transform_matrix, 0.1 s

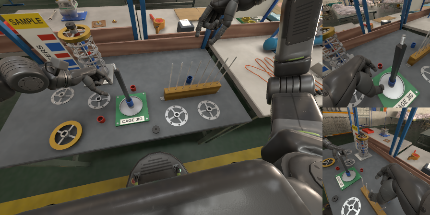R 477 -238 347, -26 43 -86, 87 50 -1, 28, tips 15 17 124, 15 77 126, 6 44 74, -10 40 66, -22 39 59. L 465 149 173, -13 -48 -87, -97 25 0, 28, tips 15 -17 124, 15 -77 126, 6 -44 74, -10 -40 66, -21 -39 59. Base. Head -11 53. Camera 124 -14 540, 48 -11 -87, -19 -98 2
right matrix: -0.427 0.867 -0.256 0.477 0.751 0.498 0.433 -0.238 0.503 -0.008 -0.864 0.347; gripper: 0.028; thumb: 0.015 0.017 0.124; index: 0.015 0.077 0.126; middle: 0.006 0.044 0.074; ring: -0.010 0.040 0.066; little: -0.022 0.039 0.059
left matrix: -0.219 -0.968 -0.126 0.465 -0.837 0.252 -0.485 0.149 0.501 -0.001 -0.865 0.173; gripper: 0.028; thumb: 0.015 -0.017 0.124; index: 0.015 -0.077 0.126; middle: 0.006 -0.044 0.074; ring: -0.010 -0.040 0.066; little: -0.021 -0.039 0.059
base: 0.000 0.000 0.000
head: -0.190 0.930

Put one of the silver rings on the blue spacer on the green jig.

right matrix: -0.428 0.867 -0.256 0.476 0.752 0.499 0.432 -0.238 0.502 -0.008 -0.865 0.347; gripper: 0.029; thumb: 0.015 0.016 0.124; little: -0.021 0.039 0.059
left matrix: -0.180 -0.978 -0.105 0.472 -0.847 0.208 -0.490 0.168 0.501 0.000 -0.865 0.167; gripper: 0.036; thumb: 0.014 -0.011 0.124; index: 0.015 -0.082 0.126; ring: -0.010 -0.040 0.065; little: -0.022 -0.039 0.058
